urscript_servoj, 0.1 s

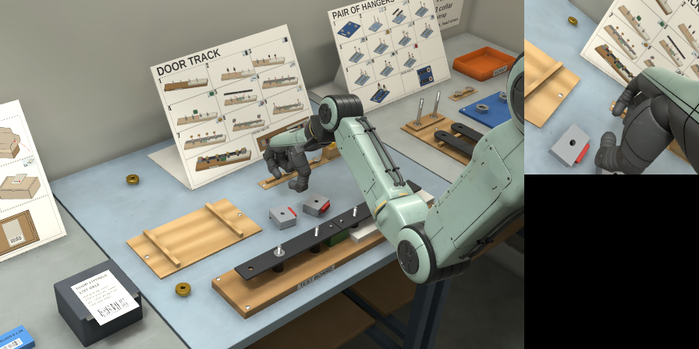R joints 6 18 92 10 -75 -15, 686 -6 925, -1 1 -100, 99 17 -1, 17, tips 23 31 129, 23 82 131, 8 52 90, -13 48 80. Torso joints 736. Base. Camera -355 666 1812, 71 -41 -57, -48 -87 4
servoj([0.0966, 0.3092, 1.6112, 0.1689, -1.3073, -0.2559])
rq_move(217)
set_thumb([0.023, 0.031, 0.129])
set_index([0.023, 0.082, 0.131])
set_middle([0.008, 0.052, 0.090])
set_ring([-0.013, 0.048, 0.080])
set_torso([0.736])
set_base([0.000, 0.000, 0.0000])

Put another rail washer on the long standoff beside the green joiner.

servoj([0.1451, 0.4223, 1.4102, 0.1992, -1.2177, -0.3209])
set_index([0.022, 0.082, 0.131])
set_middle([0.008, 0.053, 0.090])
